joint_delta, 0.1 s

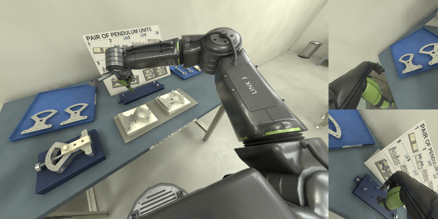R joints 109 11 -106 82 69 -71 56, 588 -10 69, 11 -28 -95, 96 27 3, 9, tips 15 29 125, 15 64 125, 6 43 74, -9 40 66, -21 39 59. L joints 109 86 -75 104 80 -91 30, 420 481 181, 1 0 -100, -96 -26 0, 80, tips 15 1 124, 24 -95 125, 7 -94 125, -10 -40 66, -22 -39 60. Torso joints 289. Base. Camera 97 -24 407, 64 -22 -74, -33 -94 0

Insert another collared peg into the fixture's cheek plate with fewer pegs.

R478476492427494531464499t500500500i500500500m500500500r500500499l500501499 L500501500501500500501500t500500500i500499500m500500500r500500500l500500499 B500500500
